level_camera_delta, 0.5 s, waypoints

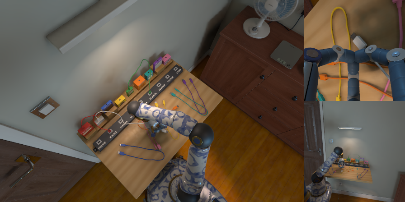R 61 1005 256, 55 82 -16, -79 57 23, 0, tips 0 -6 132, 6 4 133, -7 3 133. Base. Camera 1052, 0 92 39, 100 0 0

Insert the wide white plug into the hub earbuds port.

R491511502500500500541t500478502i519510500m484512500 B500500500
